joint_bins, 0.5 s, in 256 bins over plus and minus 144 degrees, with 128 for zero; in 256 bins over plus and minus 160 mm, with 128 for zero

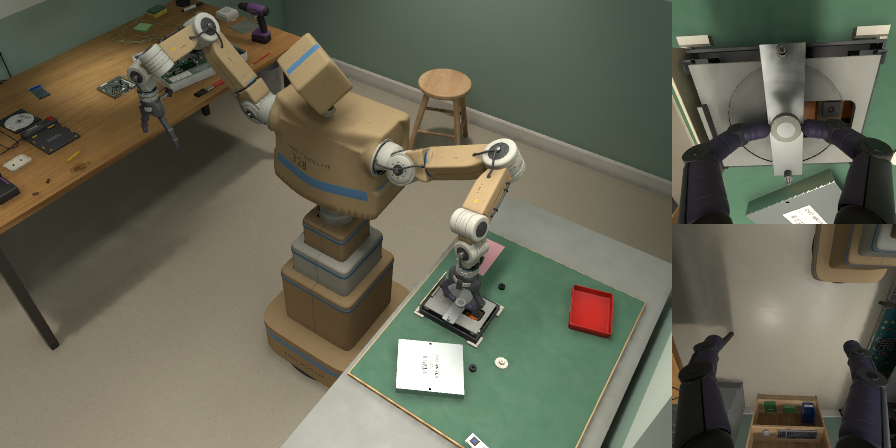R joints -3 146 9 97 -78 55 21, 309 -468 268, 0 0 -100, 0 100 0, 126, tips 0 -74 146, 0 74 147. L joints 29 119 -44 117 -64 16 12, 190 572 47, 0 0 -100, 2 100 0, 30, tips 0 25 130, 0 -21 130. Torso joints 392. Base. Camera 1207 914 1386, -57 -43 -70, -59 81 -2

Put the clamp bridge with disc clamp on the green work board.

128 128 128 128 128 128 128 255 128 128 128 128 128 128 128 128 128 128 128 128 128 30 128 125 127 128 131 127 128 128 128 128
